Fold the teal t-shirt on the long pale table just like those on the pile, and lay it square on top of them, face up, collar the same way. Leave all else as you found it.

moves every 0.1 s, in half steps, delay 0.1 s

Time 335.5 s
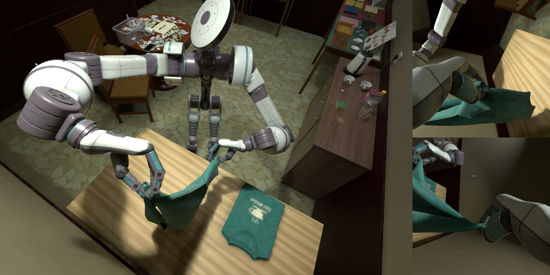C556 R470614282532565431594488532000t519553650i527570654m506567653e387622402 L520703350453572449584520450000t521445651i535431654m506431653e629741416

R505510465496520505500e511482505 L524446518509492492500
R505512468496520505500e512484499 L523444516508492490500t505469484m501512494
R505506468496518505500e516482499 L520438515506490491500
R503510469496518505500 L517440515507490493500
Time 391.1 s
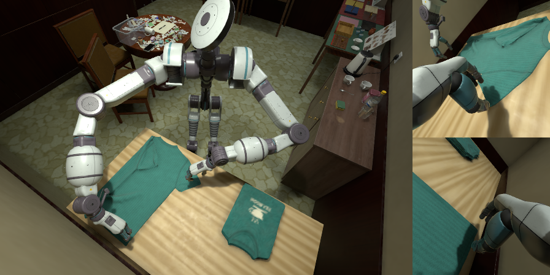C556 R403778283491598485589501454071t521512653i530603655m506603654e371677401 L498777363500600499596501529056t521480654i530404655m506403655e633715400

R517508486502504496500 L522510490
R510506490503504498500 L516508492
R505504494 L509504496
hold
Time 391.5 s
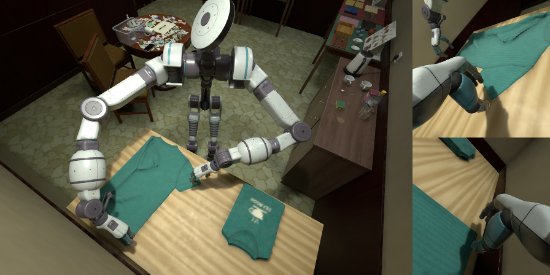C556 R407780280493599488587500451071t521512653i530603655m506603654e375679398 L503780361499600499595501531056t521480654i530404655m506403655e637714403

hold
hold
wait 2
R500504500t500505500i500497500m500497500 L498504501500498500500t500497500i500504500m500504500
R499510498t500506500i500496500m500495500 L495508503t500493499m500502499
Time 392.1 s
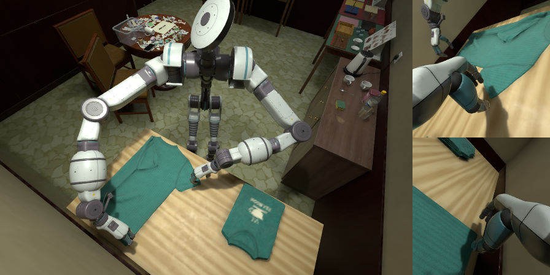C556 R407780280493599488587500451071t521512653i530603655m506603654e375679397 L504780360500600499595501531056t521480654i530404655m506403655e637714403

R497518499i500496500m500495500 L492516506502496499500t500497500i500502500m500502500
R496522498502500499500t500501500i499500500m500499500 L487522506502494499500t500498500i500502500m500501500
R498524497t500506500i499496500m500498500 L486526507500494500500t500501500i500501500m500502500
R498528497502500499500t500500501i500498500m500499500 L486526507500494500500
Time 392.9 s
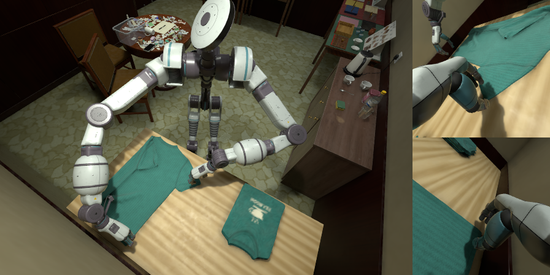C556 R406789279494599490587500451057t522520653i530597655m506597655e379686395 L499788363501600500593499538048t521476653i530408655m506408654e633721403

R496528498502500499500t500499500 L484526508500496500500e487516499
R498530497502500499500m500501500 L486526507500494500500e487518502
R498528497 L486526507500494500500e488522503
R496526498502500499500 L489524505498494501500
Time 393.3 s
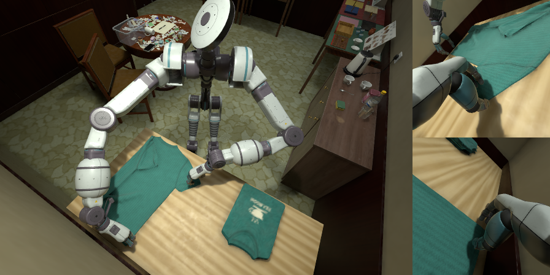C556 R406794279495600491587500451058t521519653i530597655m506597655e382691394 L496793364501600501591499541048t521476653i530408655m506408654e630725403

R499518498 L490520507
R499514498 L493514505500498500500
R499506498
L498502501
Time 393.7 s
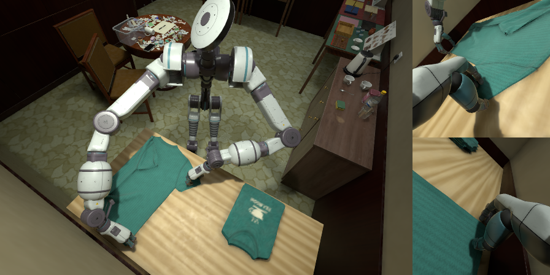C556 R405798279496600492587499451058t521519653i530597655m506598655e384695392 L494797365500600500590500543048t521476653i530408655m506408654e628728404

hold
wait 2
Rm500499500
R500502500 L500502500
R500504500 L500504500
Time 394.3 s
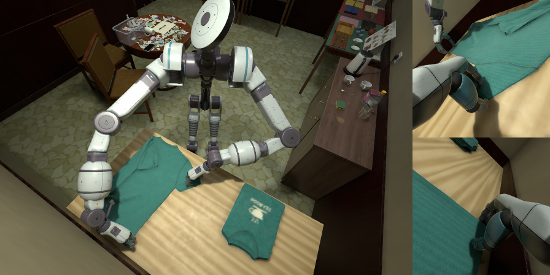C556 R405799278496600492587500451058t521519653i530597655m506598655e385695392 L494797365500600500590499544048t521476653i530408655m506408654e628728404

R500506500 L500504500
L500504500
R500504500 L500504500
R500504500 L500504500
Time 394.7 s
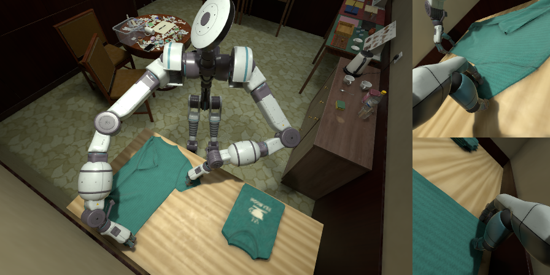C556 R405799278496600492587500451058t521519653i530597655m506597655e385695392 L494798365500600500590499544048t521476653i530408655m506408654e628729404

R500506500 L500504500
L500504500
L500506500
R499506498
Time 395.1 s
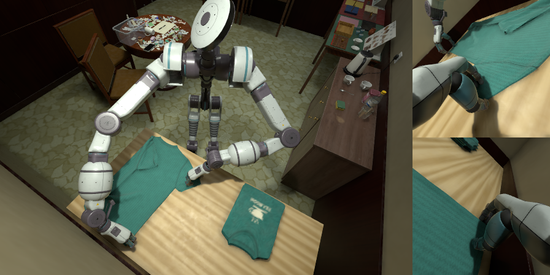C556 R405800278496600492587499451058t521519653i530597655m506597655e385696392 L494799365500600500590500544048t521476653i530408655m506408654e628729404

Ri501500499
Li500499500
R500504500t500501500 L500502500
hold
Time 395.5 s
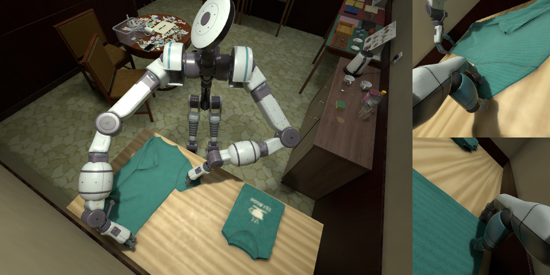C556 R405800278496600492587499451058t522519653i530597654m506597655e386696392 L494799365500600500590500544048t521476653i530408655m506408654e628729404

hold
Rt500503500i500498501m500498500 Lt500499500i500501500
Rt500505500 Lt500495500i500503500m500501500
Rt501512499i499493500m500496499 L502504499t500499500i500501500
Rt501519497i499488498m500494498 Lt500497500i500502500
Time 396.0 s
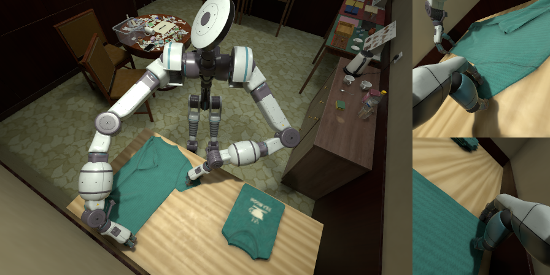C556 R405800278496600492587499451055t521521653i530596655m506595654e385696392 L494799366500600500590500544046t521475653i530409655m506408654e628729404

R497506499t501522495i500484497m500491498 Lt500493499i500506499m500503500
Rt501513497i500490498m500493499 Lt500499500i500502500
Rt500503500i500496500m500495500 L500502500t500496500i500503500m500502500
Rt499495502i500501501m500498501 L500502500t500495500i500504500m500502500
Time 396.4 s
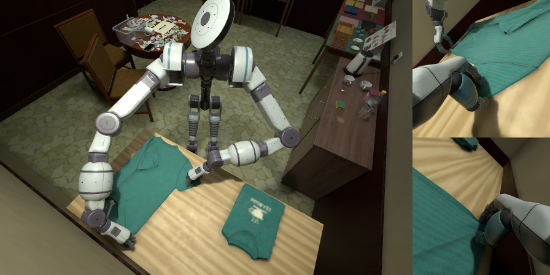C556 R405800278496600492587499451022t523542649i530582652m506587653e386697392 L494799366500600500590500544038t522470653i530412654m506411654e628729404

Rt499494502 Lt500496500i500503500
R500504500t499495502i500502501m500499501
Rt500496501 L502504499i500502500m500502500
Rt500497501i500503501 Li500501500
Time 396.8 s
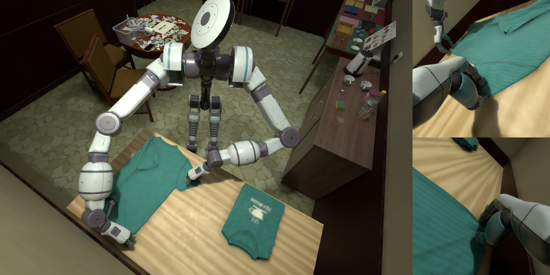C556 R405800278496600492587499451026t522536652i530581653m506585654e386696392 L494799366500600500590500544033t522466653i530415654m506413654e628729404

Rt500497501i500503501 Lt500501500
Rt500494501i500506501m500503500 Lt500502500i500499500m500500501
Rt500491501i500508502m500505501 Lt500504500
Rt500491501i500508502m500506501 Lt500504500i500498500m500499500
Rt500492500i500508501
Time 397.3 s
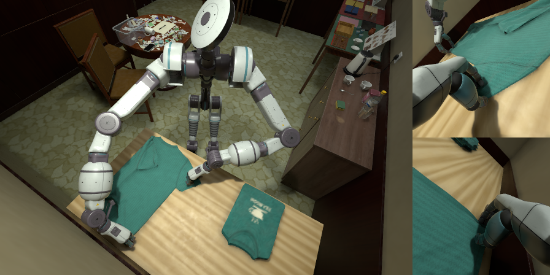C556 R405800278496600492587499451036t521530653i529584654m506588654e386696392 L494799366500600500590500544035t521469653i530414654m506414655e628729404

R502506499t500494500i500508501
Ri501508501
R502504499i501508501 Li500498501
Rt500502500i500502500m500499499
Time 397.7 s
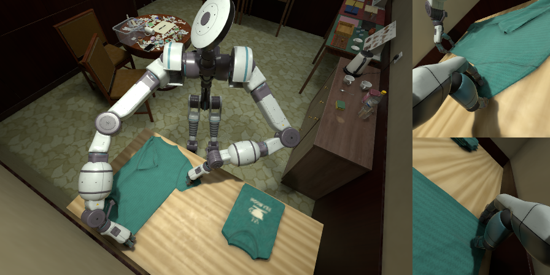C556 R405800278496600492587499451045t521524653i530588654m506591655e386696392 L494799366500600500590500544037t521471653i530414654m506413654e628729404

Rt501509499i500496499m500497499 Lt500493499i500502500m500501500
Rt501516498i500490499m500495499 L499502498t501487497i500507498m500504499
Rt502521496i500485498m500493499 Lt501483497i500510498m500506499
Rt502523494i500484497m500492498 Lt502481495i500513497m500507498
